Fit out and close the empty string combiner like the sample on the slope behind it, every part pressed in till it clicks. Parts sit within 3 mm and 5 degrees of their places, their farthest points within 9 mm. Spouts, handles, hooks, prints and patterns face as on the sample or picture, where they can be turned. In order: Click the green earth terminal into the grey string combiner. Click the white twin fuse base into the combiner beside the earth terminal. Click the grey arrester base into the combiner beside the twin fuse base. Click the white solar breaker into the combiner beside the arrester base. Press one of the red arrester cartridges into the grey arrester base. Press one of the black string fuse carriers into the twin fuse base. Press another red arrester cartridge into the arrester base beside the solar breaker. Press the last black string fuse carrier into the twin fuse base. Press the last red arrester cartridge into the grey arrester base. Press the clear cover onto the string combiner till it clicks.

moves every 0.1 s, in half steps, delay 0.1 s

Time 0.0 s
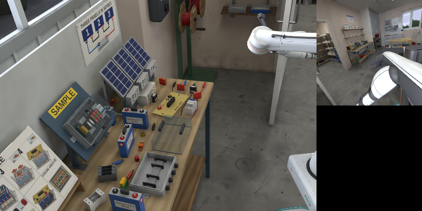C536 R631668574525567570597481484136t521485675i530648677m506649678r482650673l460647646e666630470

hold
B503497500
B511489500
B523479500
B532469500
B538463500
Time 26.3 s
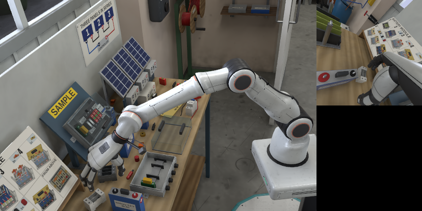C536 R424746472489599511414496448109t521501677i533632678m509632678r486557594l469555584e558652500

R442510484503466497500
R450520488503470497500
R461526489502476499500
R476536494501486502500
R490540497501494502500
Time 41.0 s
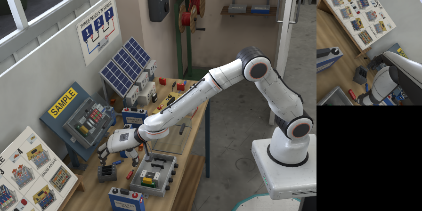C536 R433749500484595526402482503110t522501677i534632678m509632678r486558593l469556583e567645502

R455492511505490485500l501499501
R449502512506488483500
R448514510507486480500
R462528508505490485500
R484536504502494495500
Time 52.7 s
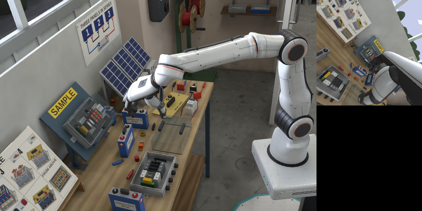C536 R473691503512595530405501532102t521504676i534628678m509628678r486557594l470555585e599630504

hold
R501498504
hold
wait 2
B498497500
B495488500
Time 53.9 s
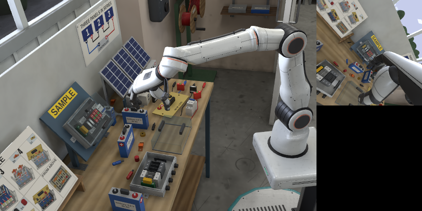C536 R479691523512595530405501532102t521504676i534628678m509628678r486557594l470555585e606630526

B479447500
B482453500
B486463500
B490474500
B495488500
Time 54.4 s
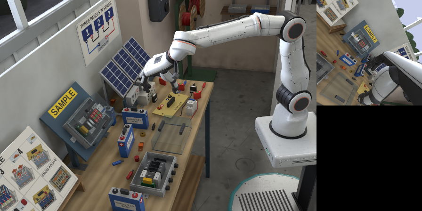C536 R487691549511595530405501532102t521504676i534628678m509628678r486557594l470555585e614630550

hold
hold
hold
hold
R509492512499494503500t501499500i500502500m500502500
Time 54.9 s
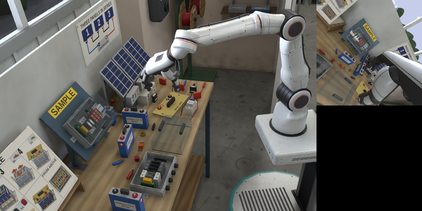C536 R488691550512595530405501532102t521504676i534628678m509628678r486557594l470555585e614630550

R514492520500488504500t501497500i500504500m500504500
R525506535498480507500
R532524548497472510500
R537536556496468512500t500499500
R537540556496466512500
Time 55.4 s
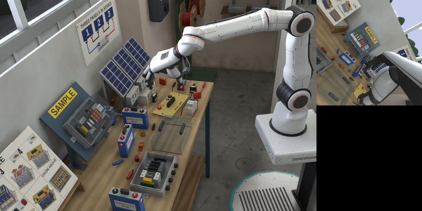C536 R492693557503595530402497518108t522502677i534632678m509632678r486557594l470555585e626628554

R535542555497466510500
R532542554497468508500
R530536548496474506500
R527532545497476503500
R523528541499478503500
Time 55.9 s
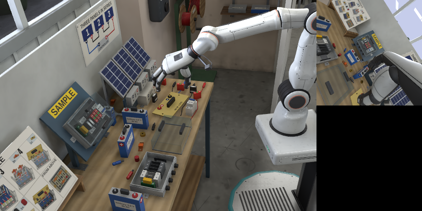C536 R500705572486596525402489486109t522501676i534632678m509632678r486557594l470555585e643628554

R522530539498478501500
R522528539497478499500
R523530541499478496500
R521534543499474496500
R525538548498470494500
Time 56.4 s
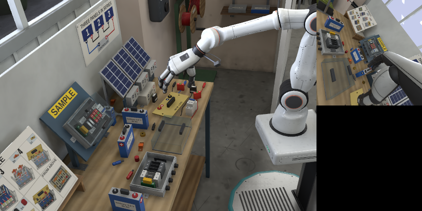C536 R506713582481596520407489465109t522501676i534632678m509632678r486557594l470555585e641628553

R526540554497470493500
R527542556496468491500
R527544556496468489500
R528544555497468486500
R528544555496468484500
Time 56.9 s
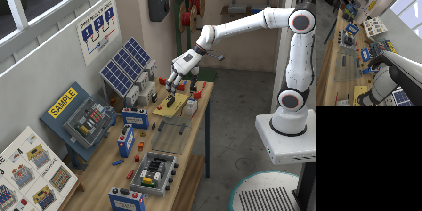C536 R513724596482598510421492439109t522501676i534632678m509632678r486557594l470555585e626628561

R526542554496468484500
R526542554497468482500
R525542552496470480500
R524548549496472480500
R521556543498474484500
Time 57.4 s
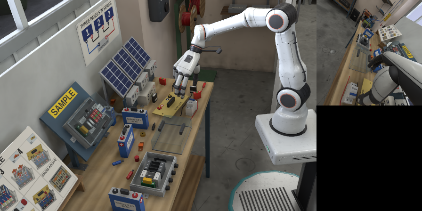C536 R520735610494600502442498419109t522501676i534632678m509632678r486557594l470555585e610634577

R516558530499480487500
R508552514
R503536503501498497500
R502520499
R502510499
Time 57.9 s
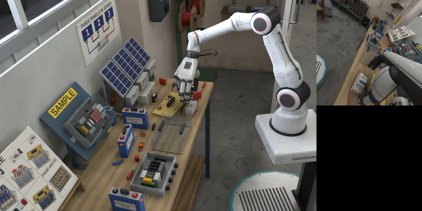C536 R523749616501600501451501413109t522501676i534632678m509632678r486557594l470555585e602638584

R501506497
hold
R502500499
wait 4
R501498497
R500498496
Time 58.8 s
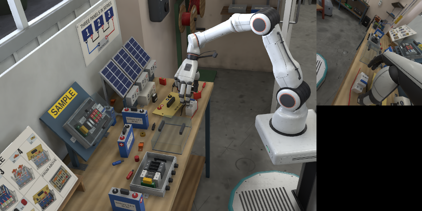C536 R523750616501600501451501413109t522501676i534632678m509632678r486557594l470555585e602639584

hold
hold
hold
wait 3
R501510497t500506500i500496500m500495500
R499522498
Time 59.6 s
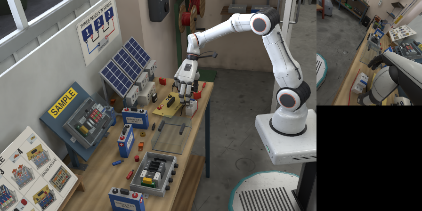C536 R522751615501600501451501413107t522502677i534631678m509631678r486557594l470555585e602639584

R500534500499498498500t500506500i500496500m500495500
R500538500t500505500i500496500m500495500
R500540500t500505500i500496500m500495500
R502536499t500505500i500496500m500495500
R502530499t500505500i500496500m500495500
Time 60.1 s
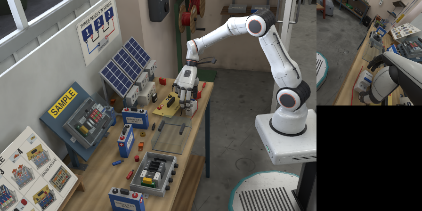C536 R522761615502600501452501412090t522511676i534624678m509622678r486557594l470555585e598642588

R502524499t500505500i500495500m500495500
R502514499t500504500i500495500m500495500
R502508499t500504500i500495500m500495500
Rt500504500i500495500m500499500
Rt499504500i500495500m500501500
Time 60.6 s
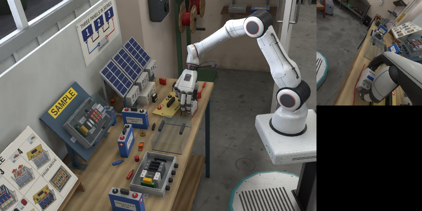C536 R522765615502600501452501412078t522517677i533617678m509616678r486557594l470555585e597643589

Rt499499500i500495500
Rt501520498i499490499m499489498r500500498l500500498
Rt503542491i498480497m499478495r500500496l500500496
Rt506560483i498471495m499471492r500500496l501500496
R501494497r500500496l501501496
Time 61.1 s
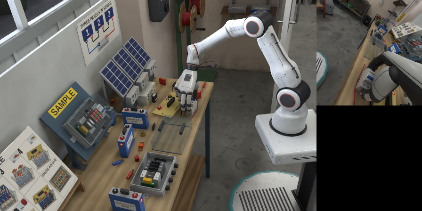C536 R522765616501600501452501412073t521520676i533614678m509615678r486557590l470555582e597643589

R501476497t506560481i498469494m499469491r500500496l501501496
R501450497r500500496
R501420497r500501496l500501497
R498400490500504500500r500501496l500501497
R486408465500514500500
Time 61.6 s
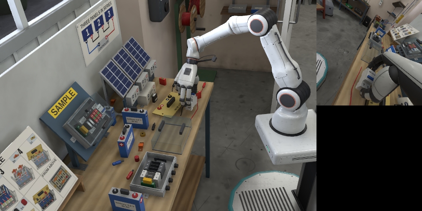C536 R522750615501600501451501413072t522520677i534614678m509615678r487557584l470557576e602639584

R473430438500526500500r499501497l500501497
R466462419500532500500
R462484410498536501500r499502498l500501498
R459496407498538501500
R458498405501538502500
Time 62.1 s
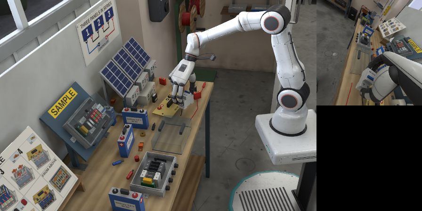C536 R512741594503600500427502431072t522520677i534614678m509615678r486559581l469559573e611632570

R459496407501536504500i497468494r500502498l500501499
R459496407500538504500
R459496409500538504500
R460496410500536504500
R462496416500534504500
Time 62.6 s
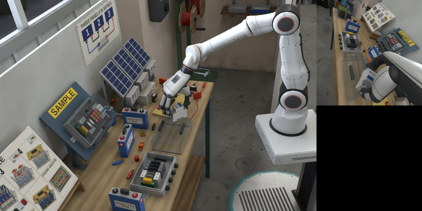C536 R501741569503600501408503461072t522520677i533614678m508614678r486561579l469560572e617629560

R465496423499530503500
R470496430501528502500
R473496438501524502500
R475496441500522504500
R474498446499522503500
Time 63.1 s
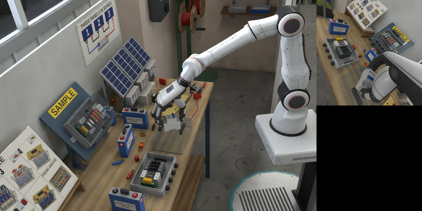C536 R493741550503600501401503486072t522520677i533614678m508614678r486561579l469560572e616629556

R474496446499522503500
R476496445501522502500
R475496443501524502500
R473496438498526501500
R469496433498528501500
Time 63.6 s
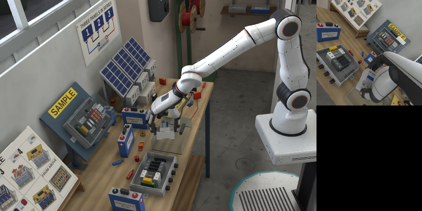C536 R486741535503600500400503508072t522520677i533614678m508614678r486561579l469560572e610631552

R467500427501530502500
R465508423501532502500
R472522434501528502500
R483536462501516502500
R495538487498506501500
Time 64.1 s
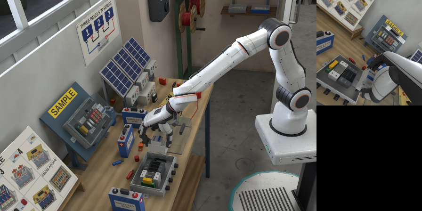C536 R478746517502600501405502532072t522520677i533614678m508614678r486561579l469560572e598636543

R502526499
R503512503
R501504504
R501502504
hold
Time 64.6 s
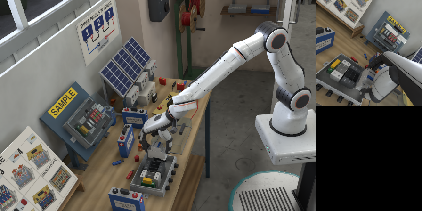C536 R478750517502600500406502533072t522520677i533614678m508614678r486561579l469560572e596637542

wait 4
R501496504
Rt504559481m500470492
hold
hold
hold
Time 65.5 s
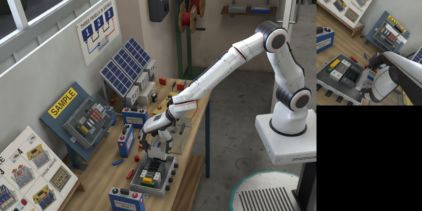C536 R478751517502600500405502533072t521520677i534614678m509615678r486561579l469560572e596637542

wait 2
R501498504
R500502506
R501518504499498498500
R501532502
R501532502
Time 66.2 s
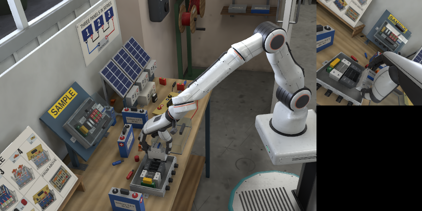C536 R477755518503600500405503532072t521520677i534614678m509615678r486561579l469560572e594638542

R503520501
R505514502
R503516501
R501516502
R501516502t506559481
